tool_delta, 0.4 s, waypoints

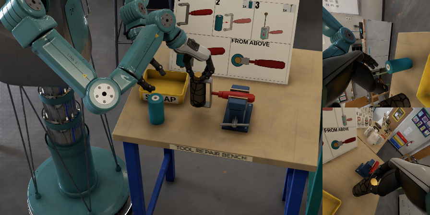R 63 1077 1270, 1 100 1, 97 -1 -25, 20, tips 15 28 124, 24 62 125, 6 63 125. L -69 1093 1269, 62 72 -32, 46 0 89, 66, tips 15 -7 125, 21 -87 126, 4 -88 125. Base. Camera 1245, -3 69 72, 100 5 0

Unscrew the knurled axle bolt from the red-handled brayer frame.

R500501501500499443484t501512497i499494498m500496498 L500500500500500500501t500500500i500500500m500499500 B500500500
